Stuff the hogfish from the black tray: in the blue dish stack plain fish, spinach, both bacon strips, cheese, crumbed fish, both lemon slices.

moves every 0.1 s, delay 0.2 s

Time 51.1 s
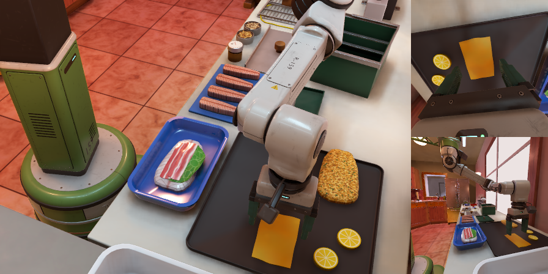C544 R536666364500600500405500532087e558592445

R500512500
R500509500
R500505500
hold
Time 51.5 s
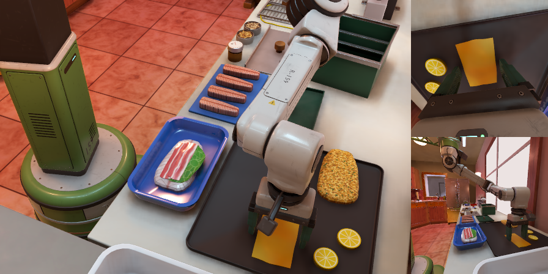C544 R536673364500600500405500532087e556594445

hold
R500499500500500500497
hold
hold
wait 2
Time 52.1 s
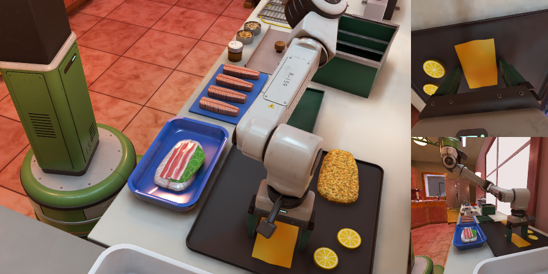C544 R536674364500600500405500532087e556594445

R500500500500500500497
hold
R500500500500500500497
hold
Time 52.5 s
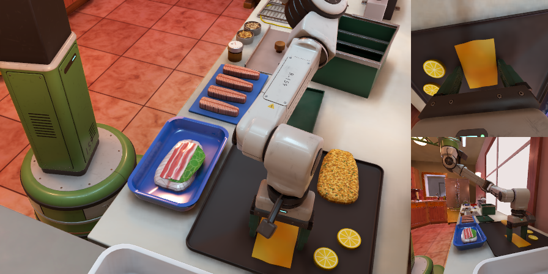C544 R536674364500600500405500532081e556594445

R500499500500500500497
hold
R500500500500500500497
hold
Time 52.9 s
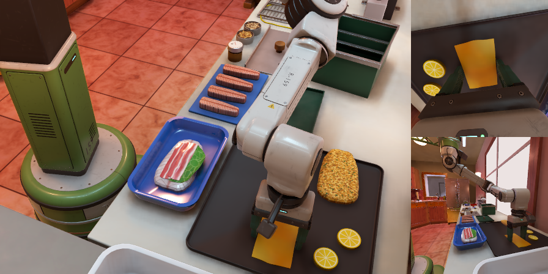C544 R536674364500600500405500532072e556594445

R500500500500500500497
hold
R500499500500500500497
hold
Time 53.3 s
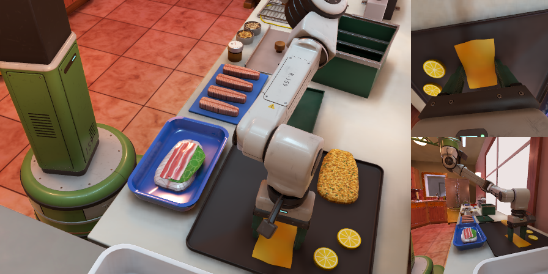C544 R536674364500600500405500532070e556594445

R499500500500500500497
hold
R500500501500500499497
hold
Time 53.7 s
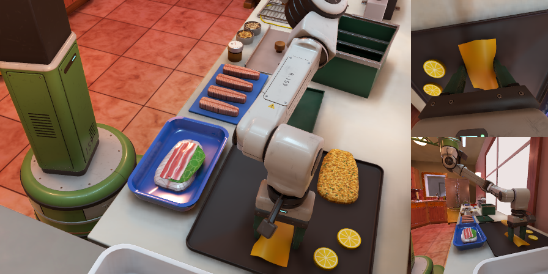C544 R536674364500600500405500532064e556594445

R500500500500500500497
hold
R500499500500500500497
R500499500
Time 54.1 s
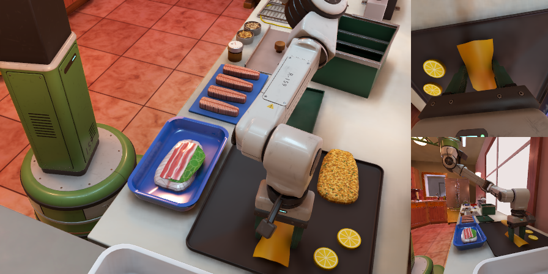C544 R536674364500600500405500532058e556594445

R500500500500500500497
hold
R499500500500500500497
hold
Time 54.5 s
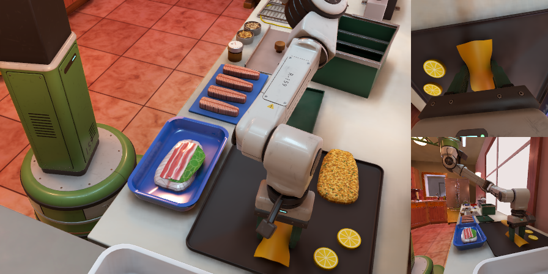C544 R536674364500600500405500532052e556594445

R500499500500500500497
hold
R500499500500500500497
hold
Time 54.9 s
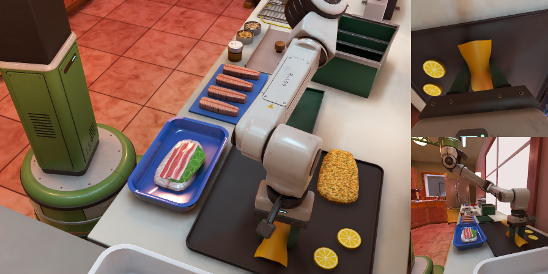C544 R536674364500600500405500532046e556594445

R500500500500500500497
hold
R500500500500500500497
hold
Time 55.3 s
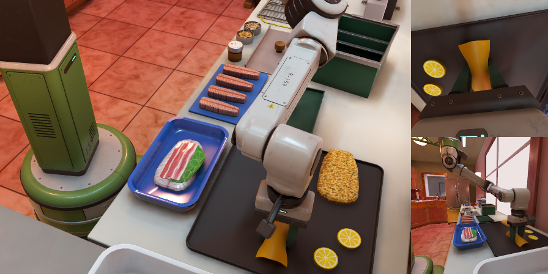C544 R536674364500600500405500532040e556594445

R500500500500500500497
hold
R500500501500500500497
hold
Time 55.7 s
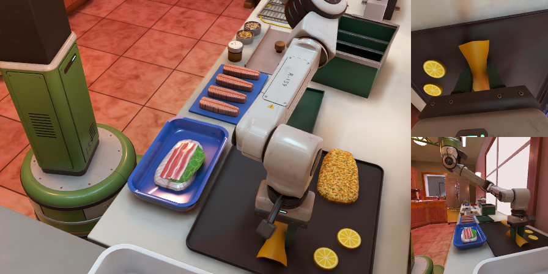C544 R536674364500600500405500532034e556594445

R500499500500500500497
hold
R500499500500500500497
hold
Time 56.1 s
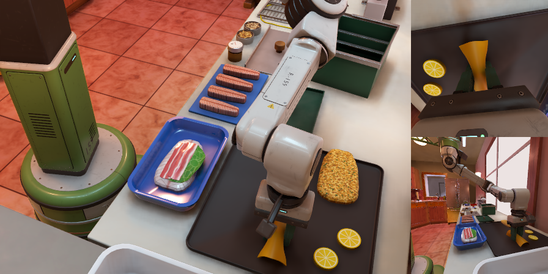C544 R536674364500600500405500532028e556594445

R500500500500500500497
hold
R499500500500500500497
hold
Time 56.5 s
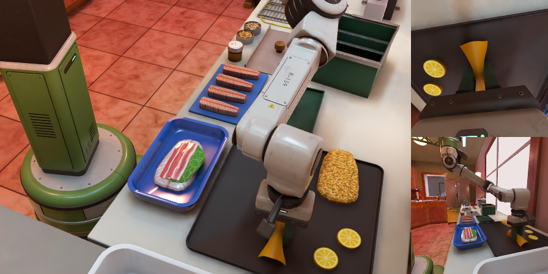C544 R536674364500600500405500532022e556594445

R500500500500500500497
R500498500
R500490500500500500497
R498482502e504497503
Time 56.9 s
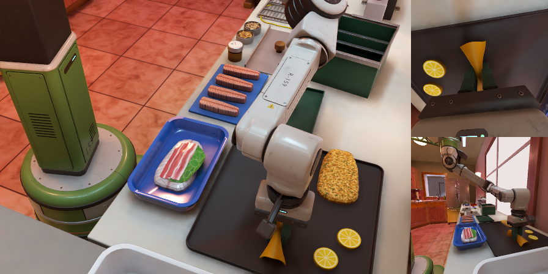C544 R536674364500600500405500532016e556594445

R492474508500499500497
R484471515
R480477519500500500497
R480486519
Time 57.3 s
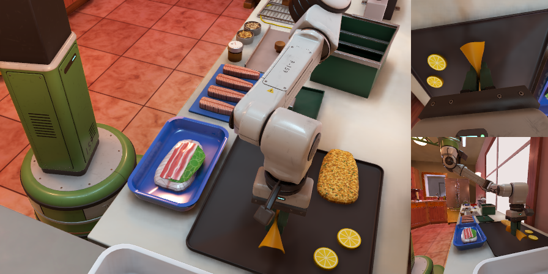C544 R533663367500600499405500531011e559592448

R486492513
R493495506
hold
R500499500501500500496
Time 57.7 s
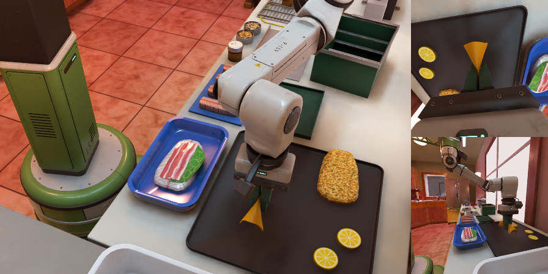C544 R527659373500600499405500531008e561593452

hold
R500499500
R500499500500500500508
hold
